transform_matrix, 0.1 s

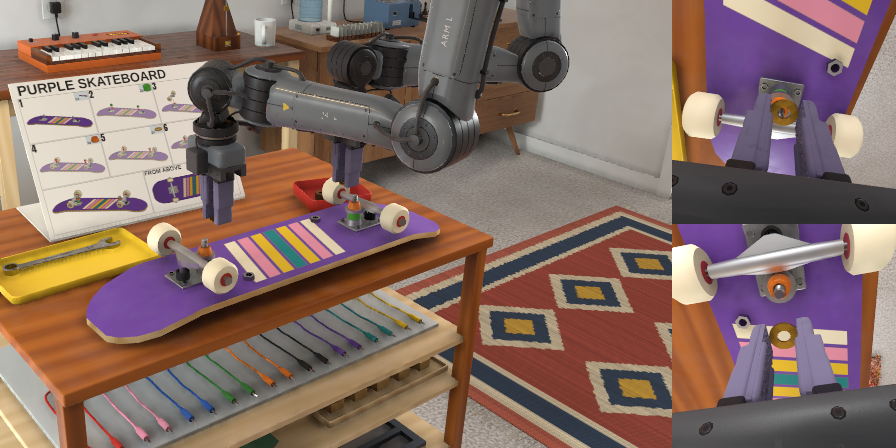R 284 -43 884, 0 0 -100, -87 49 0, 23. L 420 201 884, 0 0 -100, -87 49 0, 23. Base. Camera -144 1296 1411, 29 -87 -40, -94 -33 4
right matrix: -0.491 -0.871 0.002 0.284 -0.871 0.491 0.003 -0.043 -0.004 0.000 -1.000 0.884; gripper: 0.023
left matrix: -0.493 -0.870 0.000 0.420 -0.870 0.493 -0.003 0.201 0.003 -0.002 -1.000 0.884; gripper: 0.023
base: 0.000 0.000 0.000

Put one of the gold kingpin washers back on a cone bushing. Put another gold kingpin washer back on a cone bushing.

right matrix: -0.491 -0.871 0.001 0.273 -0.871 0.491 -0.003 -0.063 0.002 -0.002 -1.000 0.897; gripper: 0.000
left matrix: -0.493 -0.870 -0.002 0.431 -0.870 0.493 -0.003 0.220 0.004 0.000 -1.000 0.898; gripper: 0.000
